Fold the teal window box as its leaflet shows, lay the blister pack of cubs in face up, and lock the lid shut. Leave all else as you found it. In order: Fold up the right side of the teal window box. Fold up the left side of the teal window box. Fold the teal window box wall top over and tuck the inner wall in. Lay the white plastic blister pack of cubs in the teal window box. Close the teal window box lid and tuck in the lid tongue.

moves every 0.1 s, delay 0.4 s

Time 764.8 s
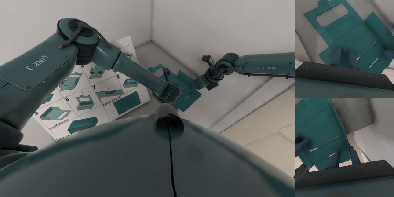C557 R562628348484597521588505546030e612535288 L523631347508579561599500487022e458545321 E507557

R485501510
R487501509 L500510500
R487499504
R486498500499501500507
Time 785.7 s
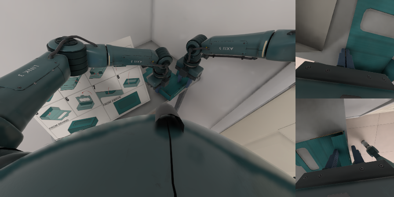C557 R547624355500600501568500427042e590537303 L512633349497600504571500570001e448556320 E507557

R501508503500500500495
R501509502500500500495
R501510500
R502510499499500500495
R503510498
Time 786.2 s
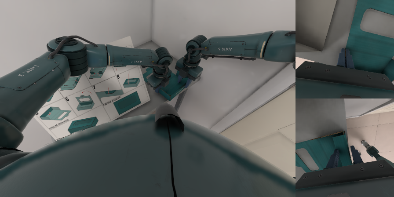C557 R547625355500600500568500427037e589538303 L512633349497600504571500570001e448556320 E507557

R503511498499500500495
R504510497
R504509497499500499495
R504508496
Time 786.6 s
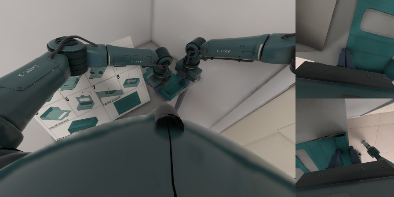C557 R547627356500600501568501427029e589539303 L512633349497600504571500570001e448556320 E507557

R504506496499500499495
R504505497
R503504498499500500495
R503503498
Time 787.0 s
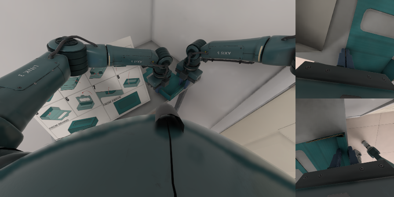C557 R548628355499600501569501427023e590540303 L512633349497600504572499570001e448556320 E507557

R502503499499500500495
R502502499
R501502500499500499495
hold
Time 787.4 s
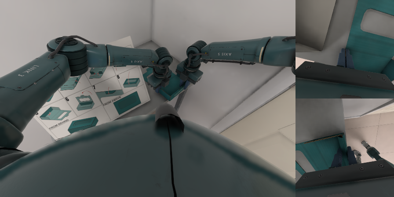C557 R549629354500600501568501427017e590540302 L512633349497600504572499570001e448555320 E507557

R501502501499500500497
hold
R500501501500500500497
hold
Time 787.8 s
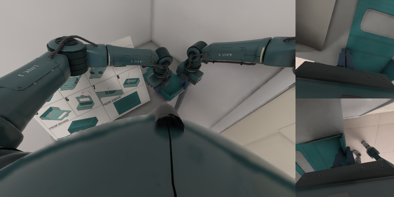C557 R549629354500600501568500427012e590540302 L512633349497600504572499569001e448555320 E507557

R499501502500500500497
R499502502
R499505501
R500509500500500500504
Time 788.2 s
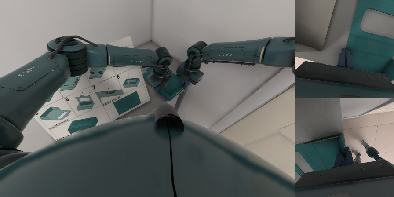C557 R549630353500600500568500427006e591540302 L512633349497600504572499570001e448556320 E507557

R501513499
R502516498
R503519497
R503520497499500500504
R503519497
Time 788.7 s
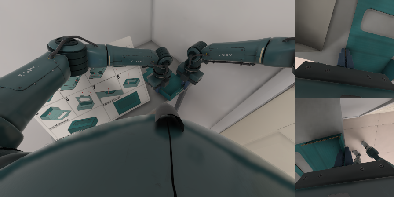C557 R549630354500600500568500427005e590540302 L512633349497600504572499570001e448556320 E507557

R503517497499500501510 L499509499
R501513499499500500506 L499505499
R499505502499500500504 L499501499
R498500503 L499500499
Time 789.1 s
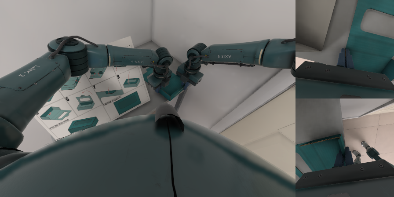C557 R550631354501600501568500427006e591541302 L512633349497600504572499570001e448556320 E507557

R498496502
hold
hold
R500499500
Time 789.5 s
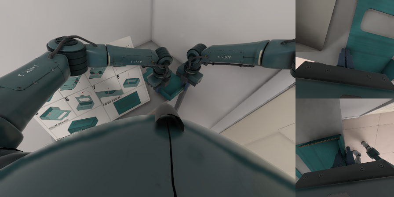C557 R550632353500600500568500427013e590541302 L512633349497600504572499570001e448555320 E507557

hold
hold
hold
hold
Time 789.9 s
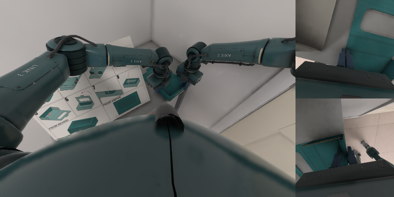C558 R549630353500600500568500427019e590541302 L512633348497600504572500569001e447555319 E507557

hold
R500500499 L499500499
hold
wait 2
R501500499500500500493 L500502500500500500504
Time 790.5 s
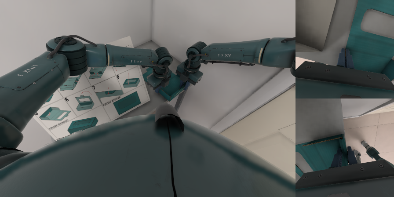C558 R549630353500600500568500427019e590541302 L512633348497600504572500569001e447555319 E507557

R502499499500501500500 L500504500
R502498498 L500506500
R501498499500500500496 L500507500
hold
R500500500500500500497
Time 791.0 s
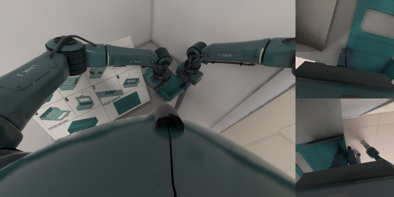C558 R549630353500600500568500427014e590541302 L512633348497600504572500569001e447555319 E507557

hold
hold
R500501500500500500504
hold
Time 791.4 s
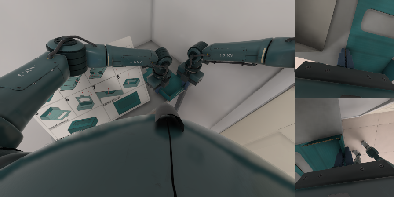C557 R550629353500600500568500427006e591540302 L512633348497600504572499569001e447555320 E507557

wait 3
R500504500
R501508499
R502511498
R502514497
R503517497
R503520496
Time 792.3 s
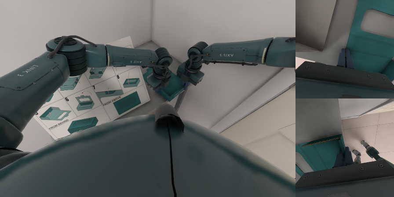C557 R550630352500600500568500426006e591540302 L512633348497600504572499569001e447555320 E507557

R503520496
R503517496
R503517496
hold
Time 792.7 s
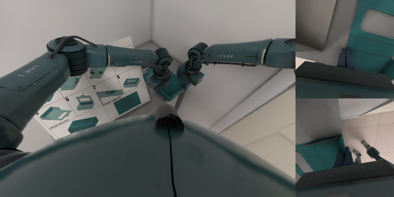C557 R550630353500600501567501426006e592541302 L512633349497600504572499569001e448556320 E507557

R503516496498500500504
hold
hold
hold
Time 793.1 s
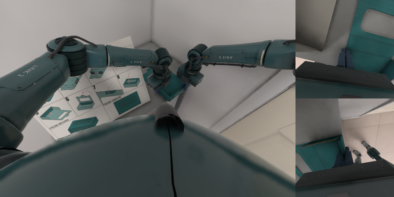C557 R550631353500600502567501426006e592541302 L512633349497600504572499569001e448556320 E507557

hold
R502512497498499500509
R501510498
R501508499
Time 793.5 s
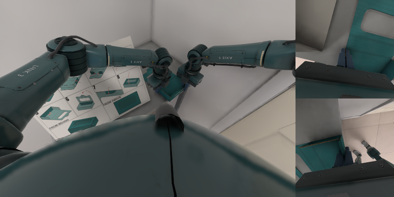C557 R550632353500600501567501426006e592542302 L512633349497600504572499569001e448556320 E507557

R500506500
R500505500499500500500
hold
hold
R500503500500500500505 L500504500500500500511
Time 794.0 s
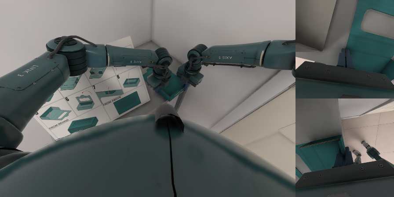C557 R550632353500600501568501426006e591542302 L512633349497600504572499569001e447555320 E507557

R500502500 L500501500500500500513
R500501500 L501500501
hold
R500500500 L501498500
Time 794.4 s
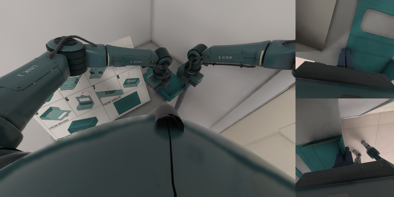C557 R550632353500600501568501426006e591542302 L512633348497600504572499569001e447555320 E507557

L500494500
L500486500
L500478500
L500474500
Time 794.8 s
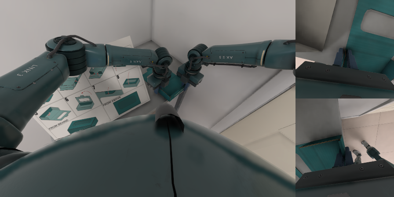C558 R550632352499600501567501426006e591541301 L512633348497600504572499569014e447555319 E507557

L499474499501501500500
R496501499500502500500 L498483496504506502500
R491501498500505500500 L496493493507513503496
R486501496500507500500 L493498490511520505500
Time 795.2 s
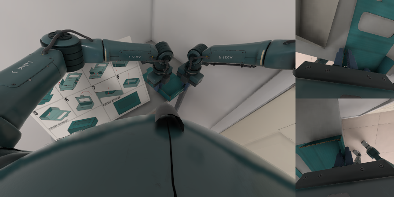C558 R550632352500600500568501426006e591541301 L512626348497600504572499569014e446552320 E507557

R484500495500508500500 L491497488514524506500
R483500495500509500500 L491496486515525506500
R483500495500509500500e488496505 L492497487516525506500e494484502
R482500495500510500500e488498505 L494498489517524507500e498485502
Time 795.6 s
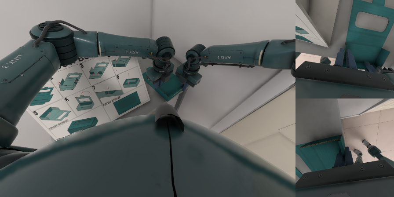C558 R547632352500600501564501423006e590541302 L510619346495599512581497559010e443547321 E507557

R483500495500509500500e490499504 L497498491519523506497
R486501496500507500500 L504500495521520505500
R491500498500505500500 L510501500523516503497
R495500499500503500500 L513502503520511501500
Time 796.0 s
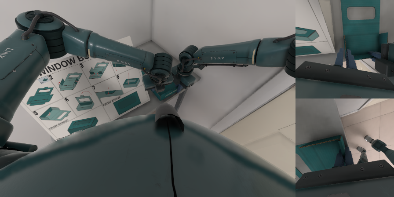C558 R540632349500600501553501415006e587540303 L507618341495593537597496524010e439542321 E507557

L511502504516507500500
L506501503509503500500
L502501501503501500500
hold
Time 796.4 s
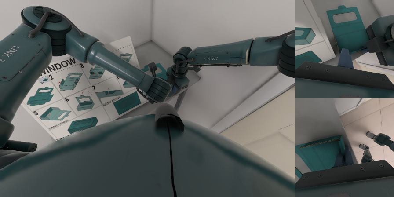C558 R535632348500600501545501411006e583540304 L509618339503577564600499496000e443540322 E507557

hold
L500500500
hold
hold
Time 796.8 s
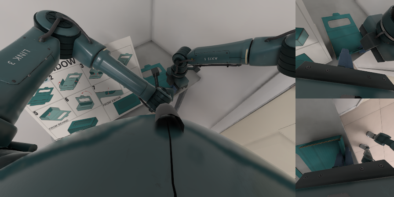C558 R534632348500600501544501410006e583540305 L512618340506569572600500491000e447542322 E507557

R500501500500500500508 L502502501500499500500
L504504501500498500500
R500500500 L504506501
L502506500
L500506500
L499506500
L499506500
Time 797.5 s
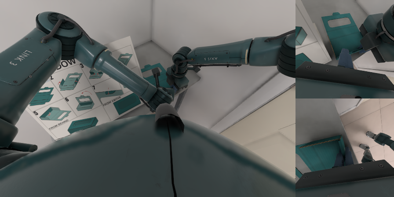C558 R535632348500600501544501410006e583540305 L513619341505569572600500493000e448543322 E507557

hold
L499507500
hold
hold
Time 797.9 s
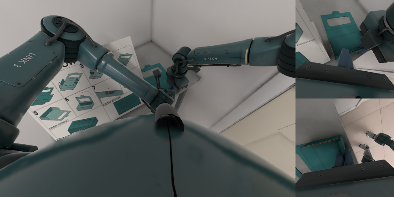C557 R535632348500600501544501410006e583540305 L513620341505569572600500493000e449545321 E507557

R500500500500500500510
R500500500500500500506
hold
hold
hold
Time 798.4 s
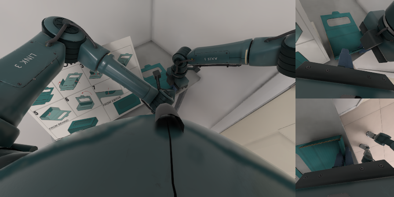C557 R535632348500600501544501410006e583540305 L513621341505568573600500493000e449545321 E507557

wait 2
L499505500
hold
L499504500
hold
L499503500
L498502500
hold
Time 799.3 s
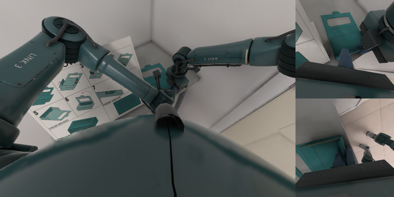C557 R535632348500600501544501410012e583540305 L513621341505569573600500493000e449545321 E507557

L499501500
hold
hold
hold
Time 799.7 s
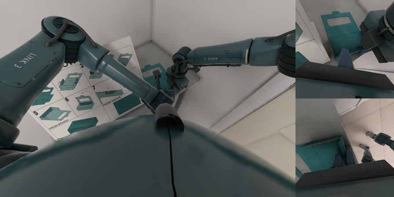C557 R535632348500600501544501410012e583540305 L513621341505569572600500493000e449545321 E507557

hold
R500500499498501499500 L499499501
R500499498495501498500 L499497501
R500499498495501498500 L499498502
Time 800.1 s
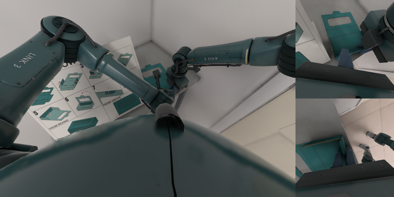C558 R535632348500600501544501410012e583540305 L513621341505569572600500493000e449545321 E507557

R500500499496500498500 L499500502
L499502502
R500501500499500500497 L500503501
R500501499499500500500 L500503500
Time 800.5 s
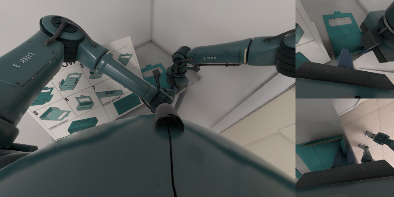C558 R535631348501600498543497410012e582541305 L513620341505569572600500493000e449544321 E507557

R501501499499500500497 L500503499
hold
R500500500500500499497
hold
